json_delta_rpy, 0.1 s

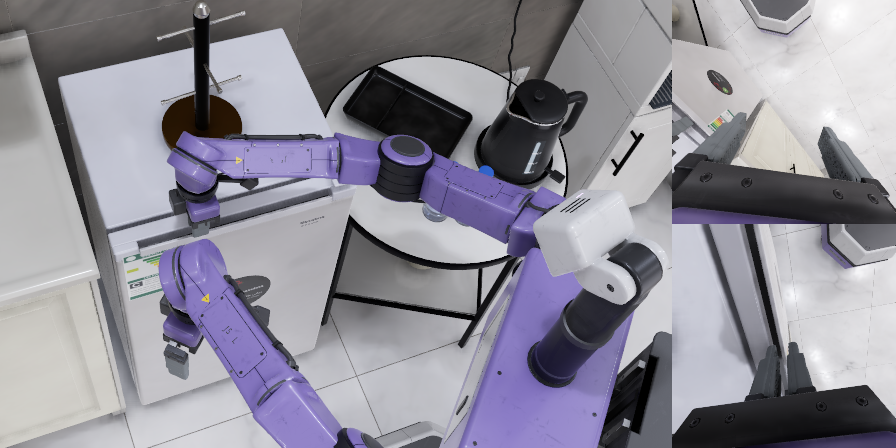R 653 -132 877, 0 0 -100, -71 70 0, 14. L 519 130 1054, 0 0 -100, 0 100 0, 94. Camera 264 594 2305, 10 -50 -86, -91 -39 12

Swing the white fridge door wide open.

{"right": {"position": {"x": 0.1, "y": 0.3, "z": -5.3}}}
